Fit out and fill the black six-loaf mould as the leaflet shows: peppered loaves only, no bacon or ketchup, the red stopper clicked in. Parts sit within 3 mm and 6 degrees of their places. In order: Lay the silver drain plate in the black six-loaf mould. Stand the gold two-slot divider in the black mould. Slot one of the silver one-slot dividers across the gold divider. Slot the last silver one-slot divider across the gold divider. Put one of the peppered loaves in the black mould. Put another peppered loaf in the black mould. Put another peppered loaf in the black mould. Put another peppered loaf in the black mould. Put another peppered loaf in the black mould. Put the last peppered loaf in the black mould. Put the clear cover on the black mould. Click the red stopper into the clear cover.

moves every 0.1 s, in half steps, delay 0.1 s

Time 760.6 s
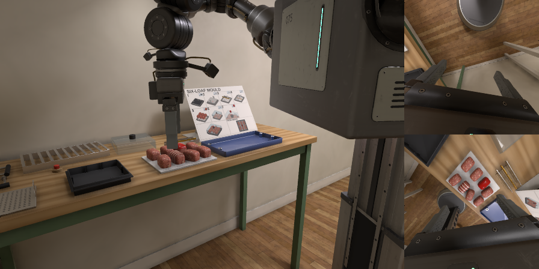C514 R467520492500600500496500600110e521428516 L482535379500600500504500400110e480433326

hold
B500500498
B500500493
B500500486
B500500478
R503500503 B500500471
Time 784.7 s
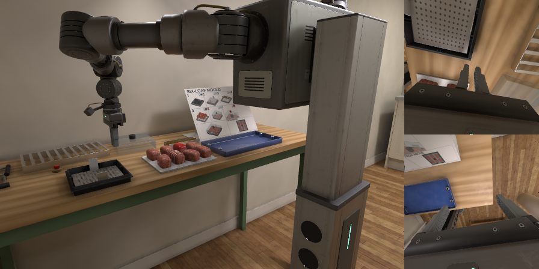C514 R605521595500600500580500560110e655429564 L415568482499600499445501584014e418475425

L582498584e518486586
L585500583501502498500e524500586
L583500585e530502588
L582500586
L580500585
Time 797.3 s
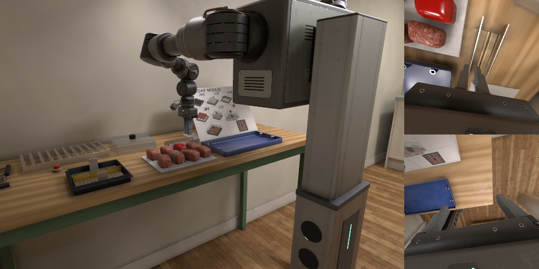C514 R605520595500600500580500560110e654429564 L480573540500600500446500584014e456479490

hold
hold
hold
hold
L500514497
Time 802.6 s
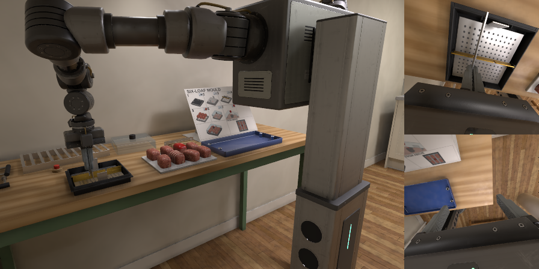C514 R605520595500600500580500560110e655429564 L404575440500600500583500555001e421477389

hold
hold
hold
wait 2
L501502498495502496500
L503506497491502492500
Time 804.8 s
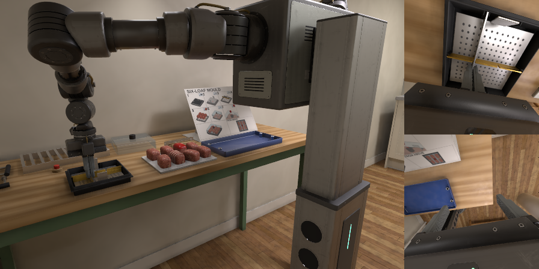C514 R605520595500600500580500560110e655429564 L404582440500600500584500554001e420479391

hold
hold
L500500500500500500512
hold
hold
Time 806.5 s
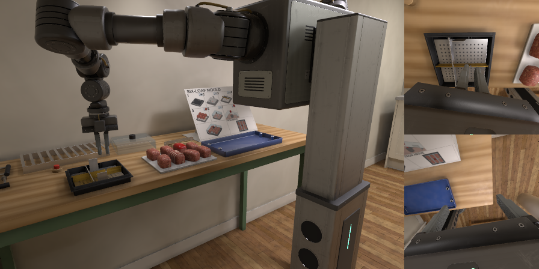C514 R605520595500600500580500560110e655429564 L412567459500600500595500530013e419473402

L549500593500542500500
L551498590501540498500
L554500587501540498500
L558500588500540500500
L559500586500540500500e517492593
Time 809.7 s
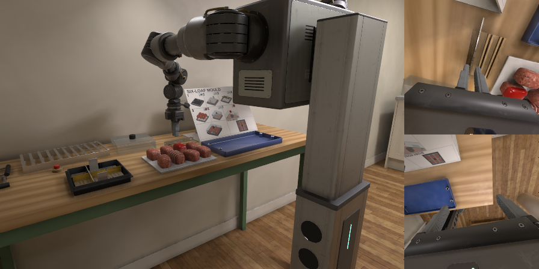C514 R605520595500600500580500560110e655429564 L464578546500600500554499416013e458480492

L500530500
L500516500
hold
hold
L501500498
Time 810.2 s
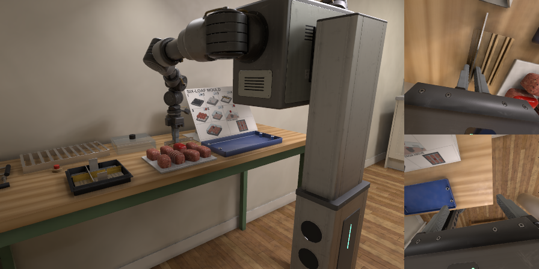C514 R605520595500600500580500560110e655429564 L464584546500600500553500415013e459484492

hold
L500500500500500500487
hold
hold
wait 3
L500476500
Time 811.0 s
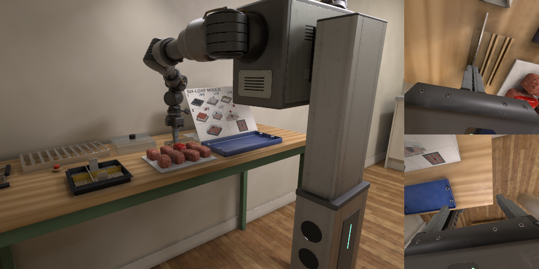C514 R605520595500600500580500560110e654429564 L464584546500600500553500415002e459484492

L498452496500498500500
L489432478500490500500
L479428455500482500500e449440459
L464440430500474500500
L456464411498468499500
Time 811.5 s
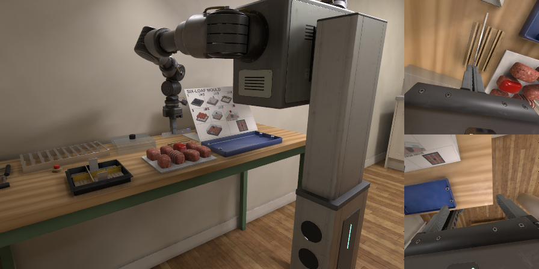C514 R605520595500600500580500560110e654428564 L461570540499600501560501420001e452475487

L451486402498462499500
L453494406500462500500
L454500407500462500500
L456500411498462499500
L455500412498462499500
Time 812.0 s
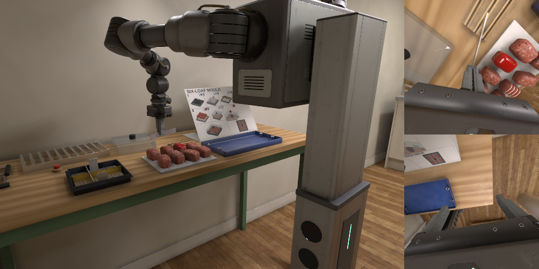C514 R605520595500600500580500560110e654428564 L448567514500600500585500447001e431471462

L454500414498462499500
L451500420500462500500
L449500426500462500500e470494422
L447500429500462500500
L444500432498462499500
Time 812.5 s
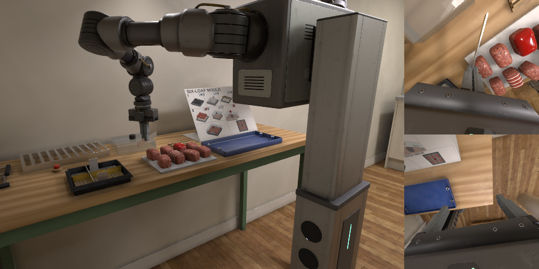C514 R605520594500600500580500560110e655428564 L437567496500600500597500475001e423471445

L443500431498462499500
L445500431499462502500
L447500429499462502500
L451500427500462500500
L452498426500462500500
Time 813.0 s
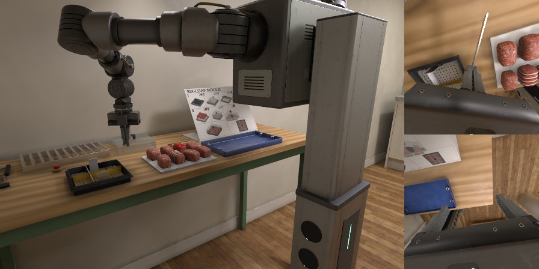C514 R605520595500600500580500560110e655428564 L422567478500600500600500510001e418472425

L456500424500462500500
L462500423500464500500
L471504421500464500500
L491512418499464502500
L508524419499466502500
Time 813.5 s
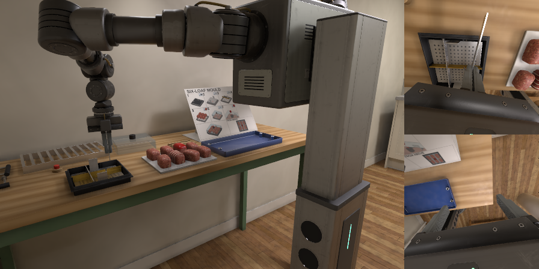C514 R605520595500600500580500560110e655428564 L413568458500600500591500542001e418474405

L514534442500476500500
L509536469500486500500e505510478
L503524493
hold
L500502500
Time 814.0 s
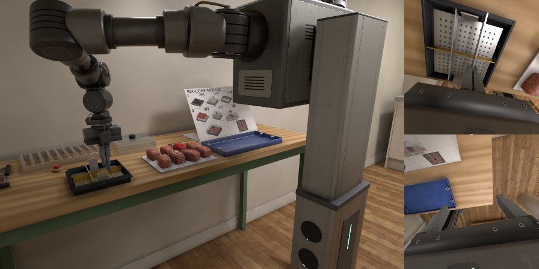C514 R605520594500600500580500560110e655428564 L415575447500600500583500555001e420477394

hold
hold
hold
hold
hold
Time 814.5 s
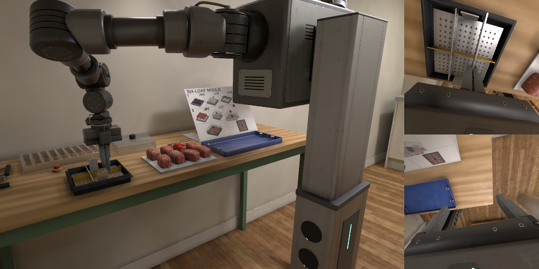C514 R605520594500600500580500560110e654428564 L415575447500600500583500555001e420477394

hold
hold
L503502500495500496500
L503506500491500492500
L503512500492500494500
L500514500
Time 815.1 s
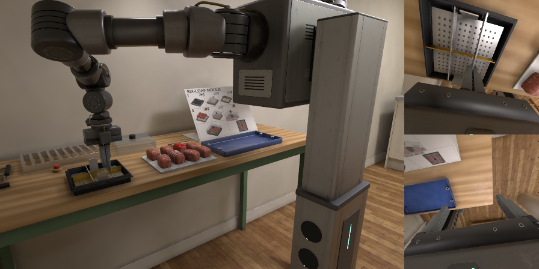C514 R605520594500600500580500560110e654428564 L415576447502600497583500555001e419477397

L499510502
L497504503
hold
L497502503
L499506502503502503500
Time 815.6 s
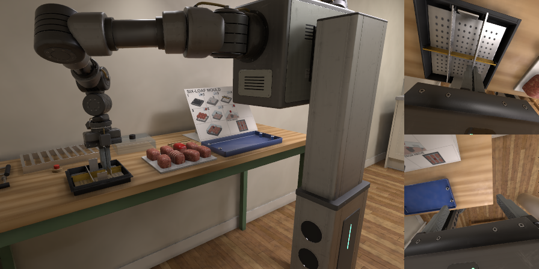C514 R605520594500600500580500560110e654428564 L415578448504600495583500555001e419478399

L500508500508502506500
L500510500509500505500
L501510498506498502500
L501512498
L501514498
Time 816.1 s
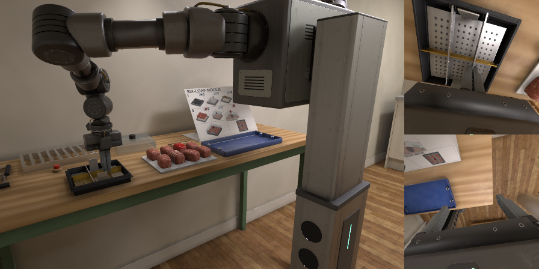C514 R605520594500600500580500560110e654428564 L415580448501600500584499555001e419479396

L500514500
L502510501
hold
L501502498
L501500498502500501500
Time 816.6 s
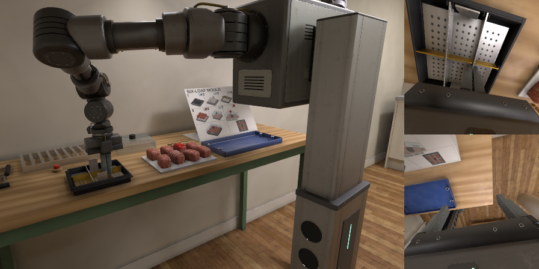C514 R605520595500600500580500560110e655428564 L415583448501600500584499555001e419480397

hold
hold
hold
L500500500500500500540
L500500500500500500540
L500500500500500500540
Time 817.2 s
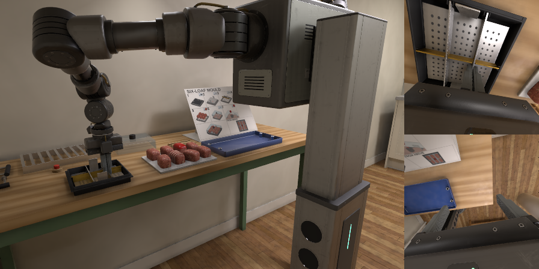C514 R605520595500600500580500560110e654428564 L415583447500600501584500555001e419481396

L500500500500500500539
hold
hold
hold
hold
hold
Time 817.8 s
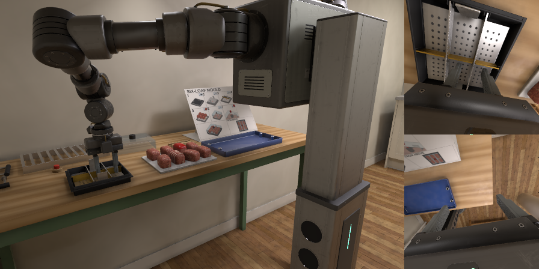C514 R605520595500600500580500560110e654428564 L415583447500600501584500555046e419481396

hold
L500486500
L500464500
L512442507
L531430519500496500500
L542438547498492499500e494470536
L541462579498488499500e487472577
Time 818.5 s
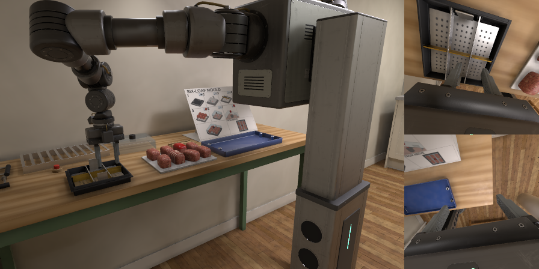C514 R605520594500600500580500560110e654428564 L418573449500600501583500556046e420477394

L539482601498486499500
L543494606498484499500
L552500601500486500500
L566500594500486500500
L580500579500486500500
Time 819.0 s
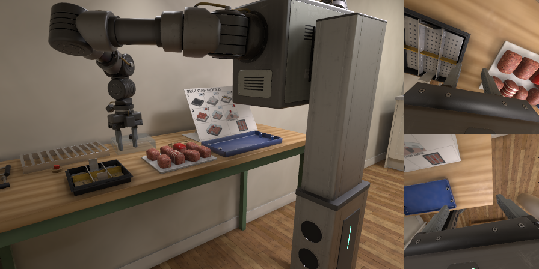C514 R605520595500600500580500560110e654428564 L429567473500600500576500565046e418473418

L590500570500484500500
L598500553500484500500e521498592
L606500541500486500500
L611500525500486500500e526494583
L613500509501486498500e531488579
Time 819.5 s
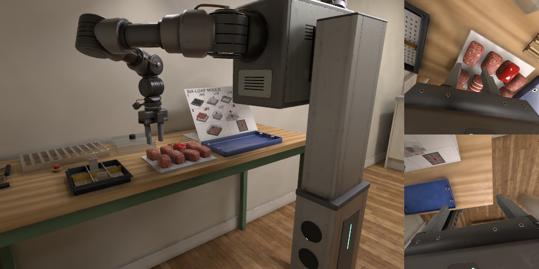C514 R605520595500600500580500560110e654428564 L452567489500600499567500575046e422474443

L612498495501486498500e535488577
L605498484500486500500
L592502479498488499500
L569504481498490499500
L543504485
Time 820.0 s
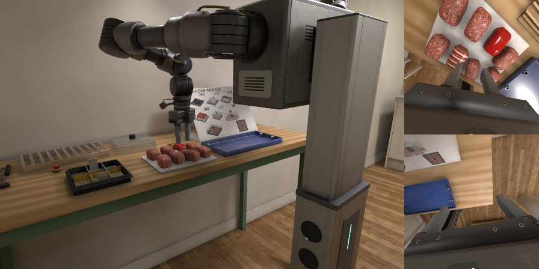C514 R605520595500600500580500560110e654429564 L480568488500600500557500582046e431473463

hold
hold
L498500499
hold
hold
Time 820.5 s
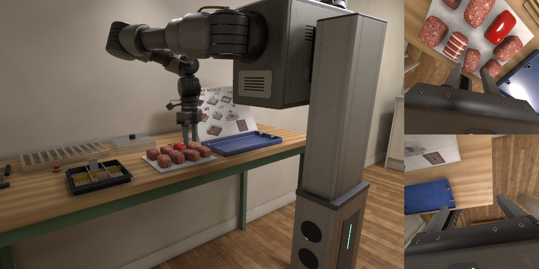C514 R605520595500600500580500560110e654429564 L485568486500600500555500583046e434474467

hold
hold
hold
L500516500
L501532498502498501500
L501542498
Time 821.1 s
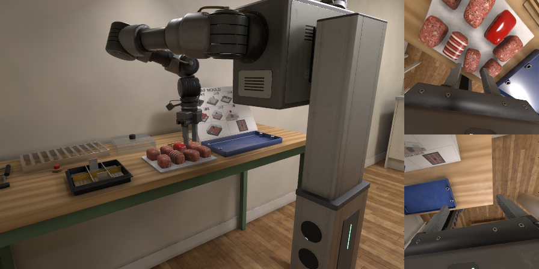C514 R605520595500600500580500560110e655429564 L485569486500600499555500583046e434475467

L500542500
L500540500
L501534498
L500518500
L500506500
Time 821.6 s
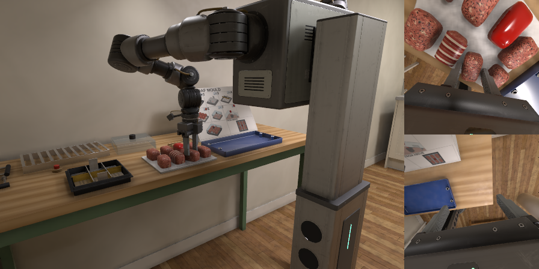C514 R605520595500600500580500560110e655429564 L485579486500600500555500584046e434484468

hold
hold
L500498500501500498497
L500498500501500498496
hold
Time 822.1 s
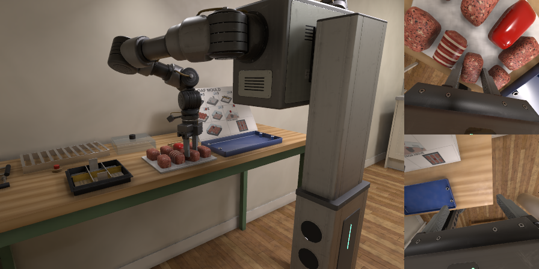C514 R605520595500600500580500560110e655429564 L485580486500600501555499584042e434485467

L500500500500500500497
hold
hold
hold
L500500497500502500497
L500500497500502500496
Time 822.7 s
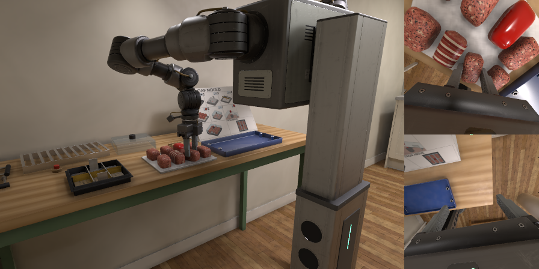C514 R605520595500600500580500560110e655429564 L485580486500600501555499584038e434485467

hold
L500500500
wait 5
L500478500
L497454500e499452502
L484432507
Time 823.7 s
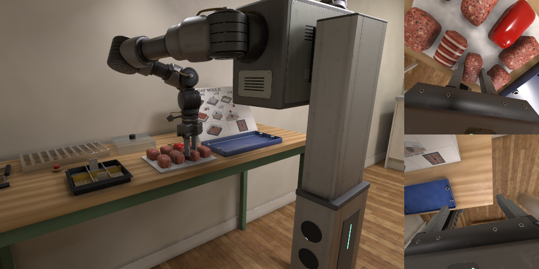C514 R605520595500600500580500560110e655429564 L485579486500600500555499583036e434484467

L465428515499504502500
L434446524499508502500
L409468530500512500500
L392488523500512500500
L389496514500512500500
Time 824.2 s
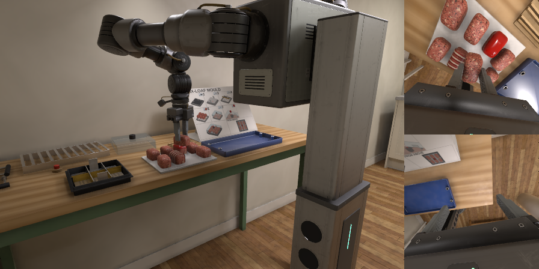C514 R605520595500600500580500560110e654428564 L473565490500600500559500580036e429470458

L388500502500514500500
L391500492502514501500
L394500476502514501500e478492428
L396498463500514500500
L403498448499514502500
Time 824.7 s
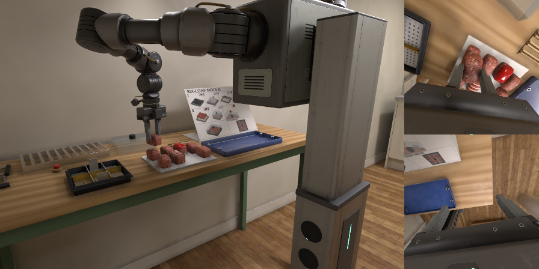C514 R605520595500600500580500560110e655428564 L445564490500600500568500573036e422469440

L412498437500512503500
L419500425502514501500
L427498418500514500500
L435500412499514502500
L436500413499512502500e500498413
